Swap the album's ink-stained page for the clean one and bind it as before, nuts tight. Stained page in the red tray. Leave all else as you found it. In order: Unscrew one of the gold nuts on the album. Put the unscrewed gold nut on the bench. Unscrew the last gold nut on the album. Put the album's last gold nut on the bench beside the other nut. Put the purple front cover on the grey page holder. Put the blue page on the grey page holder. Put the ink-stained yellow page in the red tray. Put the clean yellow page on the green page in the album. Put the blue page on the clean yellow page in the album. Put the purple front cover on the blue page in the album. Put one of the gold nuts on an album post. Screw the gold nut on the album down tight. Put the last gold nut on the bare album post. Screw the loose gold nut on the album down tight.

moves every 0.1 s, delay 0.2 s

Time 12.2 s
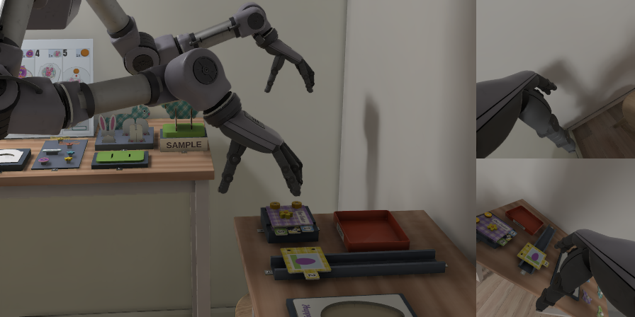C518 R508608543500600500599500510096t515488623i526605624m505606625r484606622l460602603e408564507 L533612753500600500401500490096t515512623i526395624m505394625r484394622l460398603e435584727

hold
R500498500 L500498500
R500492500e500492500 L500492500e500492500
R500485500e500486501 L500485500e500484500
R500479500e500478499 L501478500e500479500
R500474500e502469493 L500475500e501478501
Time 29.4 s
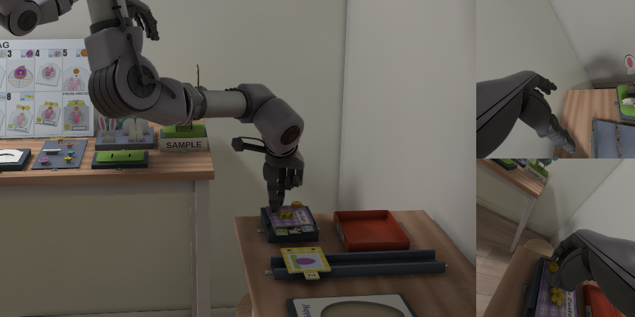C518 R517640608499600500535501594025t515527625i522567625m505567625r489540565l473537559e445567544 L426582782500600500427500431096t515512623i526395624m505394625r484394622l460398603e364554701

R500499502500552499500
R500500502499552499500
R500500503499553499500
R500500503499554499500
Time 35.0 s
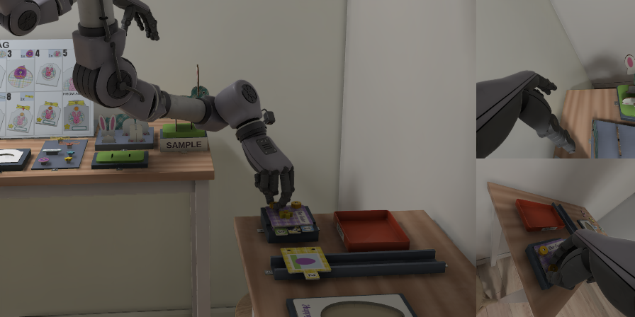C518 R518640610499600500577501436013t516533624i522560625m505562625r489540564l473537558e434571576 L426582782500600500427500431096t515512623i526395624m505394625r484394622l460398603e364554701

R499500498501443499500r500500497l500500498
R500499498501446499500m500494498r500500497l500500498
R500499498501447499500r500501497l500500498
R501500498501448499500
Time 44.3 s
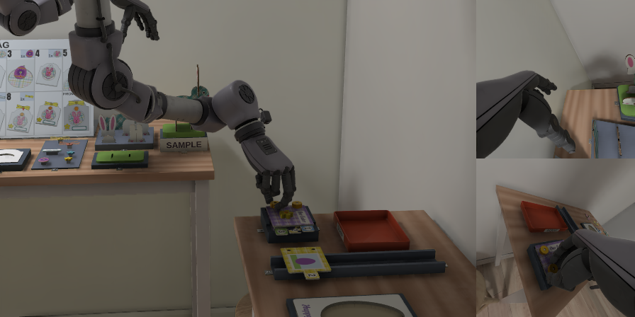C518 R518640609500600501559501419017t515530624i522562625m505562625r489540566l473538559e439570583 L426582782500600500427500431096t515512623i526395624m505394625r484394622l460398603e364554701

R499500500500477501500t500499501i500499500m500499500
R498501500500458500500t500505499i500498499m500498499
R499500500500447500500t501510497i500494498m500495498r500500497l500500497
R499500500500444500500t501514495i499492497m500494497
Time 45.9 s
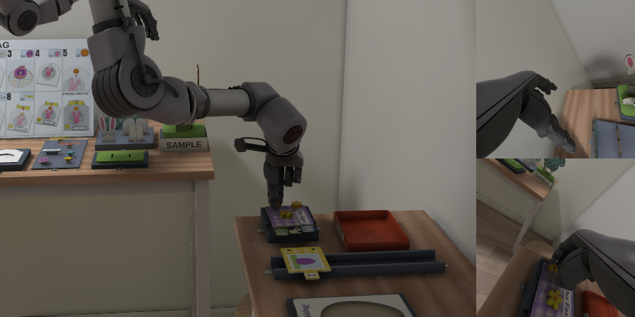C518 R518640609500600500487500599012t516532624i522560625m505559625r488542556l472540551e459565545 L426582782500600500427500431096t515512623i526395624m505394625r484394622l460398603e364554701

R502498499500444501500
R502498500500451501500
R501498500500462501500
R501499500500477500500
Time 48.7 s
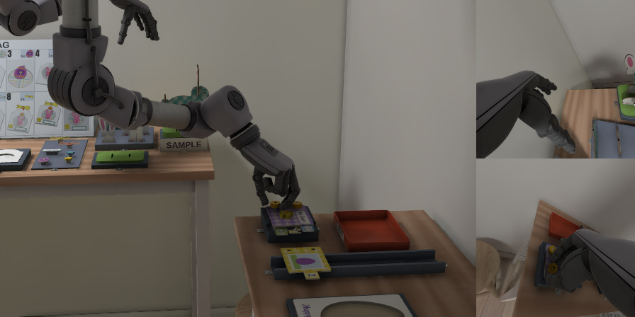C518 R518640609499600501589502454024t515527624i522566625m505566625r489540566l473538559e432571573 L426582782500600500427500431096t515512623i526395624m505394625r484394622l460398603e364554701

R500500501499542500500t500503500i500495500m500495500
R500500500499519500500t500503500m500496500
R499500500499491501500i500499500m500499500
R498500500499467501500t500503499i500498499m500497498
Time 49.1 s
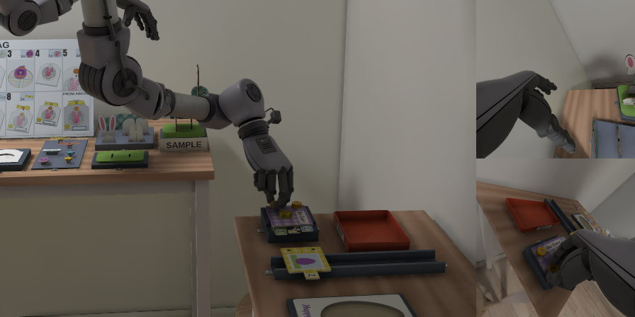C518 R519640609500600501552501414015t515530624i522560626m505561626r489540566l473538559e441569585 L426582782500600500427500431096t515512623i526395624m505394625r484394622l460398603e364554701

R498500500500452500500t500509497i500495498m500495497r500500497l500500498
R499500499501446500500t501513495i499492497m500493496
R499500499501444500500t501512496m500494497r500500497l500500497
R499499499501443499500m500494498r500500497
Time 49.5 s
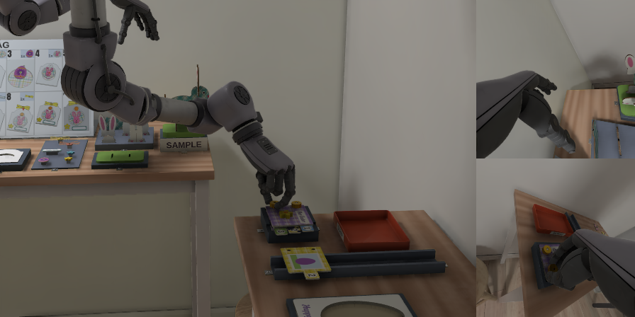C518 R518640609499600500591501459013t516532624i522560625m505560625r489540564l473538558e432571573 L426582782500600500427500431096t515512623i526395624m505394625r484394622l460398603e364554701

R499499499501444499500t500512497r500500497l500500498
R500499499501446499500r500500497l500500498
R500499499501448499500i499492498r500500497l500500498
R501499499501448499500
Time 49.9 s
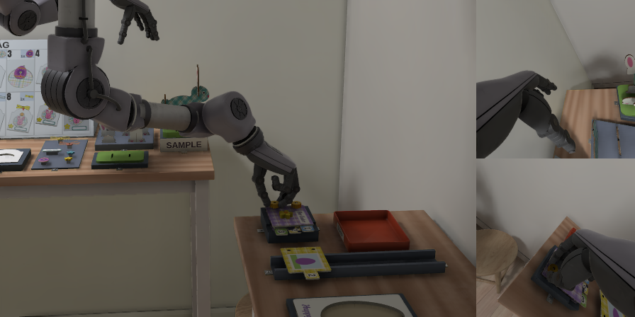C518 R518640609499600500592501538013t515532624i522560625m505560625r489540560l473538555e431570556 L426582782500600500427500431096t515512623i526395624m505394625r484394622l460398603e364554701

R501499499501447500500r500501497l500501498
R501499499500446500500
R501499499501445500500
R501499499501443501500r500502499l500501498
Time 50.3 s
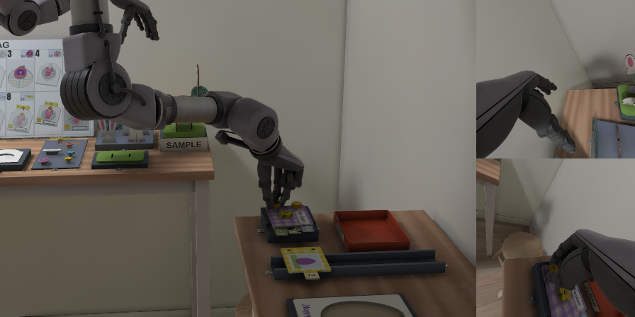C518 R518640609500600499539501592012t515533624i522560626m505560625r488541557l473539553e446567544 L426582782500600500427500431096t515512623i526395624m505394625r484394622l460398603e364554701

R502499499501443501500
R502499499500443501500
R502498500500443501500
R502498500500446501500
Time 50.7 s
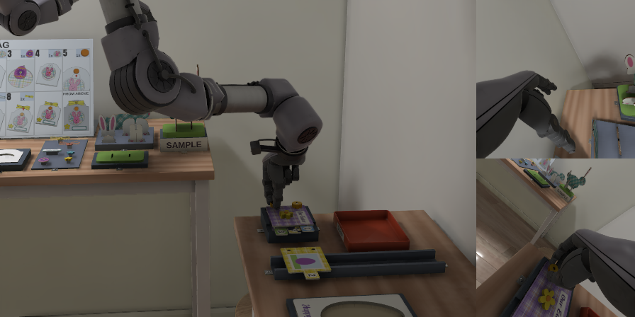C518 R518640609500600500458500591012t515533624i522560626m505560625r488543556l472539551e465564550 L426582782500600500427500431096t515512623i526395624m505394625r484394622l460398603e364554701

R501498501501454501500
R501498501500466501500
R501499500500482500500
R500499500499494500500
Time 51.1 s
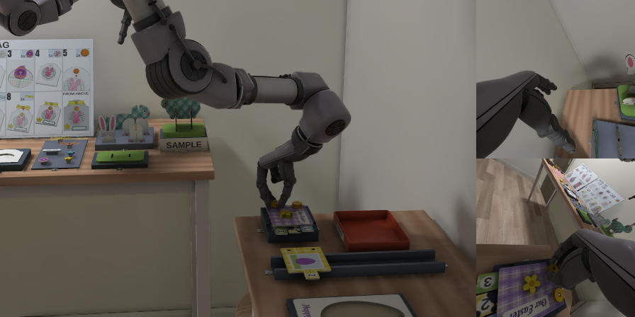C518 R518639609500600501412499547012t515532624i522560626m505560625r488543556l472539551e475562568 L426582782500600500427500431096t515512623i526395624m505394625r484394622l460398603e364554701

hold
R501500501
hold
hold
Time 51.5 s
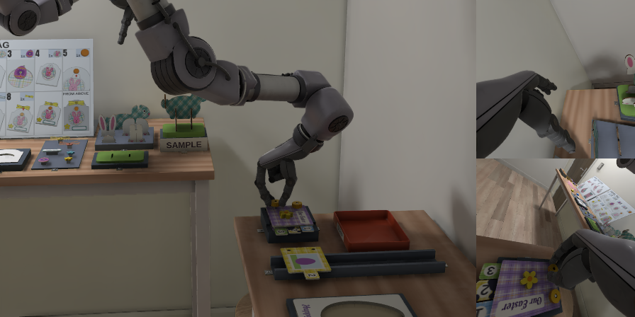C518 R518639609499600500409500542012t515532624i522560626m505560625r488543556l472539551e475562570 L426582782500600500427500431096t515512623i526395624m505394625r484394622l460398603e364554701

hold
R500499500
R500498500
R500496500
R500493500
R500490499500502500500
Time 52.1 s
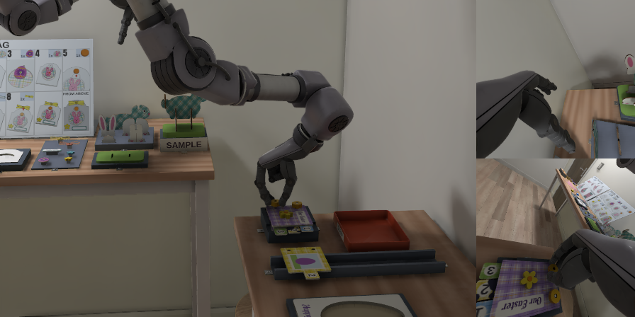C518 R518639609500600500409500542012t515532624i522560626m505560625r488543556l472539551e475562570 L426582782500600500427500431096t515512623i526395624m505394625r484394622l460398603e364554701

R501488497500506500500
R501490491500519500500
R501494484500532500500
R500497479501540500500
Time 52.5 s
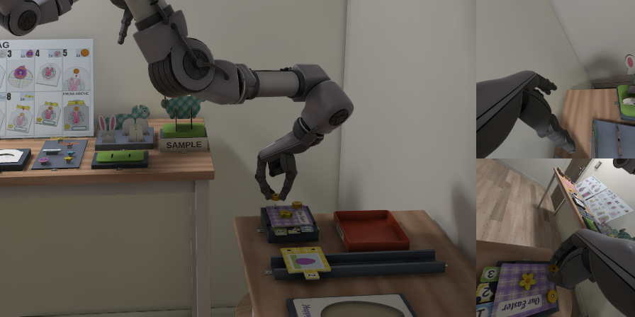C518 R518634608500600500413500548012t515532624i522560626m505560625r488543556l472539551e473563562 L426582782500600500427500431096t515512623i526395624m505394625r484394622l460398603e364554701

R500499480501541500500
R500500482501541500500t502512496l500501500
R501500482501542500500
R501500480501542500500
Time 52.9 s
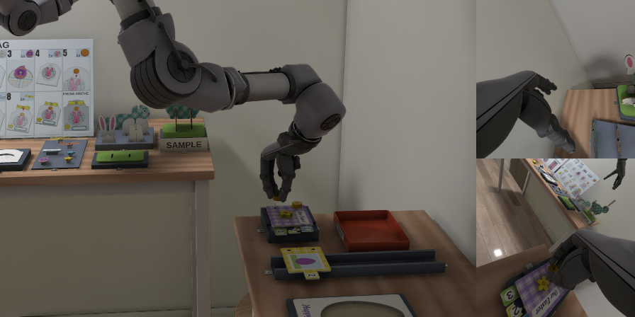C518 R519633600500600500452500588012t515532624i522560626m505560625r488543556l472539551e467560538 L426582781500600500427500431096t515512623i526395624m505394625r484394622l460398603e364554701

R501500480501541500500
R500501480500542500500
R500501480500541499500
R501500481500541499500
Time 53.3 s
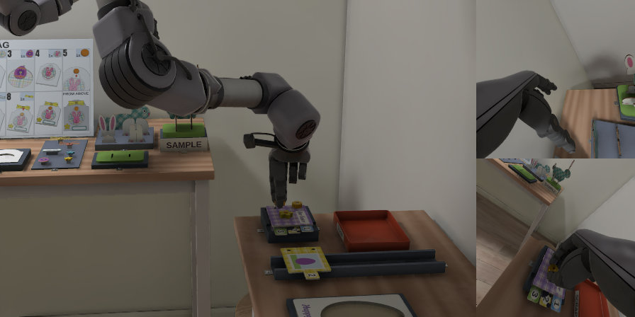C518 R519633592499600500512500599012t515532624i522560626m505560625r488543556l472540551e456555522 L426582782500600500427500431096t515512623i526395624m505394625r484394622l460398603e364554701

R501500481500542499500
R501501482500541499500
R500501481500542499500
R500501480499541499500
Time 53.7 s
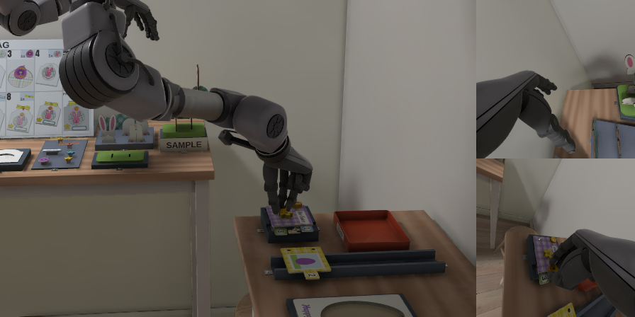C518 R519633583499600500567500575012t515532624i522560626m505560625r488543556l472540551e443555520 L426582782500600500427500431096t515512623i526395624m505394625r484394622l460398603e364554701

R500502481499540499500
R500509485499532499500
R500518489499523499500
R500524495499512499500
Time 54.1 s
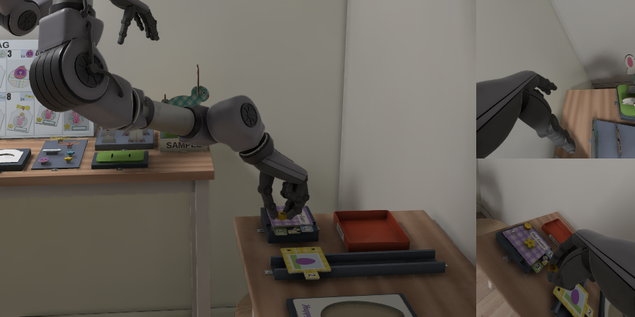C518 R520634576500600501597500526012t515532624i522560626m505560625r488543556l472540551e434558524 L426582782500600500427500431096t515512623i526395624m505394625r484394622l460398603e364554701

R500525499500504500500
R500523500
R500519500
R500514500
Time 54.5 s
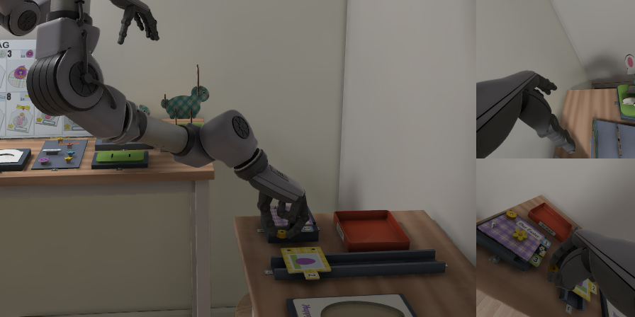C518 R520644574500600501599500510012t515532624i522560626m505560625r488543556l472540551e433562531 L426582782500600500427500431096t515512623i526395624m505394625r484394622l460398603e364554701

R500509500t501509498i499494498m500496499
Rt500503499i500498499m500499499
R500501500t500499500i500501500m500501500
hold
